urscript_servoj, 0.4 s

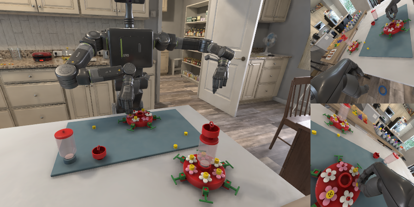R joints 60 28 -88 124 24 -107 106, 372 -75 75, 2 0 -100, 94 -33 1, 0, tips 15 42 123, 23 51 125, 6 56 125, -10 40 59, -21 41 54. L joints 36 85 -41 100 108 -55 -40, 410 414 165, 0 -1 -100, -70 71 -1, 16, tips 15 -25 125, 15 -69 125, 6 -43 74, -10 -41 65, -22 -39 60. Torso joints 329. Base. Camera 1160 -195 462, -87 29 -39, 31 95 2
servoj([1.0467, 0.4921, -1.5373, 2.1609, 0.4173, -1.8667, 1.8567]) # right
rq_move(255) # right
set_thumb([0.015, 0.042, 0.123]) # right
set_index([0.023, 0.051, 0.125]) # right
set_middle([0.006, 0.056, 0.125]) # right
set_ring([-0.010, 0.040, 0.059]) # right
set_little([-0.021, 0.041, 0.054]) # right
servoj([0.6343, 1.4857, -0.7094, 1.7501, 1.8901, -0.9613, -0.7004]) # left
rq_move(212) # left
set_thumb([0.015, -0.025, 0.125]) # left
set_index([0.015, -0.069, 0.125]) # left
set_middle([0.006, -0.043, 0.074]) # left
set_ring([-0.010, -0.041, 0.065]) # left
set_little([-0.022, -0.039, 0.060]) # left
set_torso([0.329])
set_base([0.000, 0.000, 0.0000])

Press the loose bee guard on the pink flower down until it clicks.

servoj([1.0439, 0.4918, -1.5363, 2.1604, 0.4248, -1.8688, 1.8542]) # right
rq_move(254) # right
set_thumb([0.016, 0.045, 0.121]) # right
set_index([0.023, 0.051, 0.124]) # right
set_middle([0.006, 0.054, 0.123]) # right
set_ring([-0.010, 0.041, 0.058]) # right
set_little([-0.021, 0.041, 0.052]) # right
servoj([0.6365, 1.4853, -0.7080, 1.7506, 1.8892, -0.9643, -0.6982]) # left
set_index([0.014, -0.069, 0.125]) # left
set_middle([0.006, -0.044, 0.074]) # left
set_ring([-0.010, -0.041, 0.066]) # left
set_little([-0.021, -0.039, 0.059]) # left
set_base([0.000, 0.000, 0.0002])
